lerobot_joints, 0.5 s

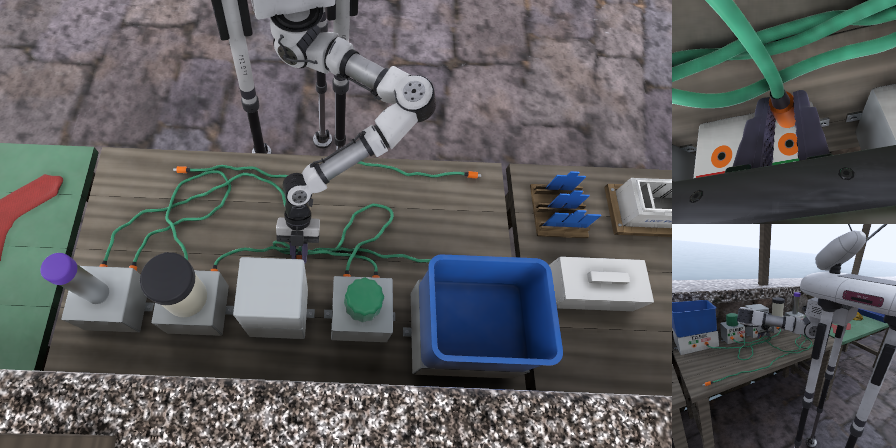R joints -44 98 108 123 -55 -59 -75, 729 -129 849, 48 -14 -87, 29 96 1, 17. Torso joints 647. Base. Camera 1189 -168 2139, -38 12 -92, 26 97 2
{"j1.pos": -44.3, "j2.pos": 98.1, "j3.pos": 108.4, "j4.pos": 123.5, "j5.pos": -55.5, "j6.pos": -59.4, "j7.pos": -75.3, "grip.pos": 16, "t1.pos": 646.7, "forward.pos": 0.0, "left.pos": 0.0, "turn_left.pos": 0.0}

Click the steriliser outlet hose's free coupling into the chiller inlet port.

{"j1.pos": -40.6, "j2.pos": 98.0, "j3.pos": 107.9, "j4.pos": 118.3, "j5.pos": -57.4, "j6.pos": -58.5, "j7.pos": -73.7, "grip.pos": 0, "t1.pos": 648.2, "forward.pos": 0.1, "left.pos": 0.0, "turn_left.pos": 0.0}
